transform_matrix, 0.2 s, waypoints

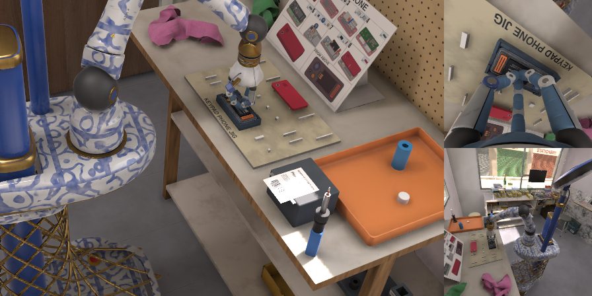R 465 -20 50, 0 0 -100, -15 99 0, 0, tips 0 -5 147, 6 4 147, -6 4 147. Base. Camera -265 -1440 1351, 32 66 -68, 93 -35 10
matrix: -0.989 -0.147 0.004 0.465 -0.147 0.989 0.003 -0.020 -0.004 0.002 -1.000 0.050; gripper: 0.000; thumb: 0.000 -0.005 0.147; index: 0.006 0.004 0.147; middle: -0.006 0.004 0.147
base: 0.000 0.000 0.000

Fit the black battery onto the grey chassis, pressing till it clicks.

matrix: -0.989 -0.146 -0.001 0.464 -0.146 0.989 0.002 -0.020 0.000 0.002 -1.000 0.059; gripper: 0.002; thumb: 0.000 0.007 0.140; index: -0.008 -0.005 0.137; middle: 0.009 -0.005 0.137
